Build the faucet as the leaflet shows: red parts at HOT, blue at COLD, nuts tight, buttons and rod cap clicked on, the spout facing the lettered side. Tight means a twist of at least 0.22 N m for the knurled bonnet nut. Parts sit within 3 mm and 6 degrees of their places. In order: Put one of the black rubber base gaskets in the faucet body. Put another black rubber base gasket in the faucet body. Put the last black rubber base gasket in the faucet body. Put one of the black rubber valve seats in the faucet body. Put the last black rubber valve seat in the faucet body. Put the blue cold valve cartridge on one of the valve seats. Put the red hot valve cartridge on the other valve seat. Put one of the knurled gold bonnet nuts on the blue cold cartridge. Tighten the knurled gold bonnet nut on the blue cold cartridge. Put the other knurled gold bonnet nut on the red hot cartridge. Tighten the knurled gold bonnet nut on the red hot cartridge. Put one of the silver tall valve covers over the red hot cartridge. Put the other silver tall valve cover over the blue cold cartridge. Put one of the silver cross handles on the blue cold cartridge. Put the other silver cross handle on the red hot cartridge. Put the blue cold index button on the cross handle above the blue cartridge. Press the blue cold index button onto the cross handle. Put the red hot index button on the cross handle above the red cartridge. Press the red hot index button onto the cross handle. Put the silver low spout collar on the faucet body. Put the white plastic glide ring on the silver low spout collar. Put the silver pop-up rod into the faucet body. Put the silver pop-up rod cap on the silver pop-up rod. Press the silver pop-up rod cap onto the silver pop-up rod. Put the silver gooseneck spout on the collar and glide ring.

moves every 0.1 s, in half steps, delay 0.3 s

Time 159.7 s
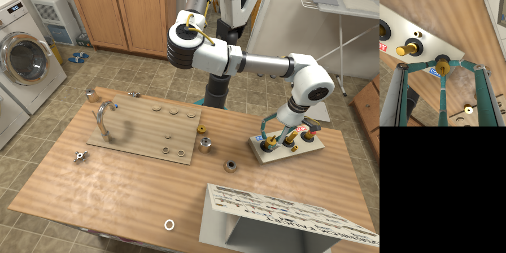C555 R589658347500600500403500476039t500473699i523513700m480513700e502576375

Rt500499500m497501500
R501498503500486500500
R501498503500460500500
R501498503500424500500
R501498503500388500500e499488497
R500496504500362500500
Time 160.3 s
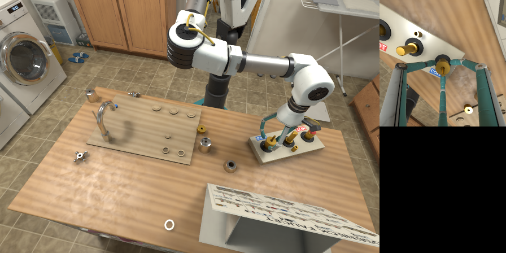C555 R589658347500600500403500475046t500471699i526514700m475515700e502576375

R501496503500348500500
R501496503500344500500
R501498503500344500500e501488498
R501496503500342500500
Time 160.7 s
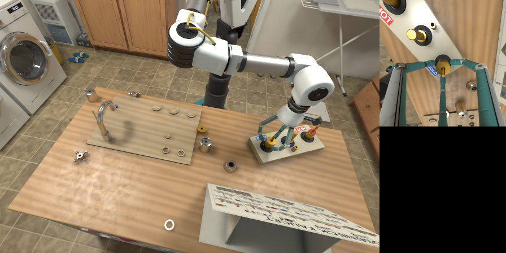C555 R589658347500600500429500430046t500471699i526514700m475515700e502575375

R499496502500342500500
R499498504500342500500
R499498504500342500500e501490498
R501498503500342500500
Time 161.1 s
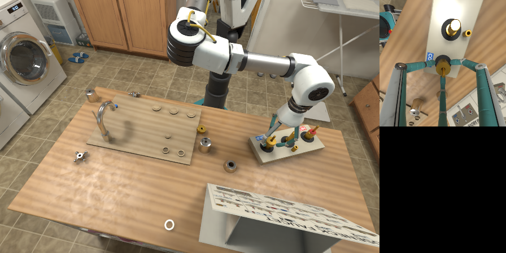C555 R589658347500600500507500400046t500471699i526514700m475515700e502573374

R501496503500342500500
R501496503500342500500e501488498
R501498503500342500500
R501498503500342500500
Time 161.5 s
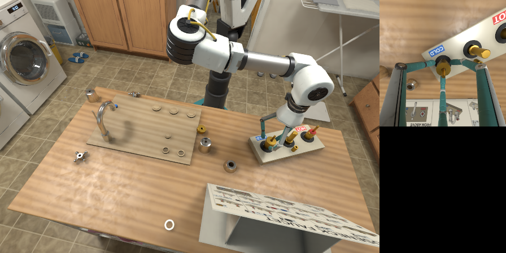C555 R589658347500600500581500441046t500471699i526514700m475515700e502571374

R501498503500342500500
R500498504500342500500e501488498
R500498504500342500500
R500496504500342500500
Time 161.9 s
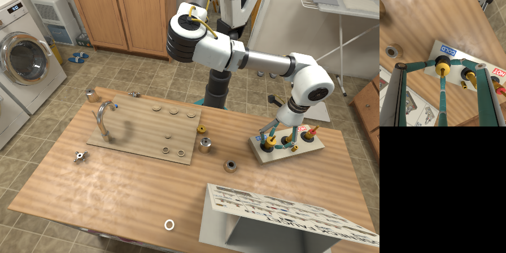C555 R589658347500600500597500524046t500471699i526514700m475515700e502570374

R501496503500342500500
R499496502498342499500e498490499
R499498502498342499500
R499498502498356499500
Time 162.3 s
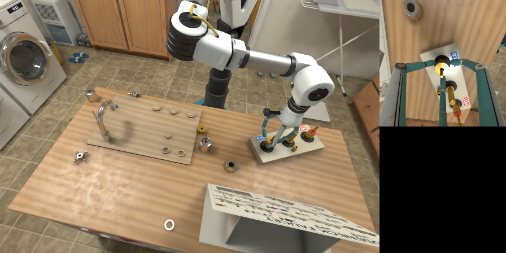C555 R589658347500600501543499590046t500471699i526514700m475515700e503568374

R501496503500380500500
R501496503500416500500
R501496503500452500500
hold
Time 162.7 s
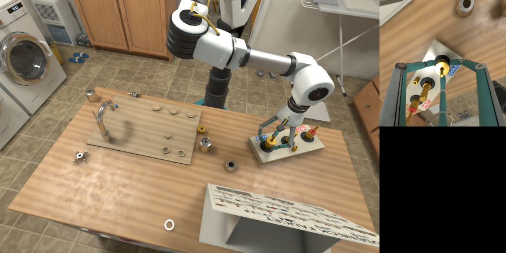C555 R589658347500600500460500592046t500471699i526514700m475515700e503567373

hold
hold
hold
Rt500502501i496499500m502498500
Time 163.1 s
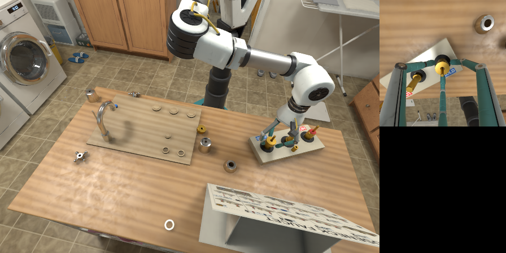C555 R589658347500600500429500571046t500471699i526514700m475515700e503567373

Rt500504501i494497500m504497500
Rm504497500
Rt500506500i495497500m505497500
Rt500501500i494497500m505498500
Ri499499499m505497500
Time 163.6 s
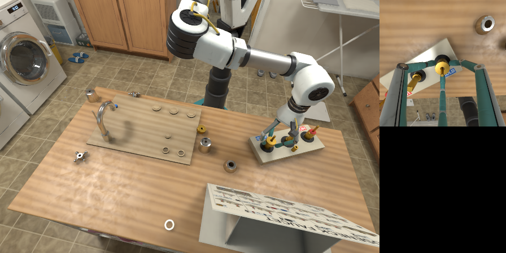C555 R589658347500600500429500570039t500473700i522513700m477513700e503567373

Rt500511497i487492495m512493496
Rt500523492i474485489m524486490
R501498503500504500500t500524492i473484489m525486489
R500498504500528500500t500521493i475485490m524487490
R500498504500556500500i475484490m524486490e500500500
R500498504500594500500
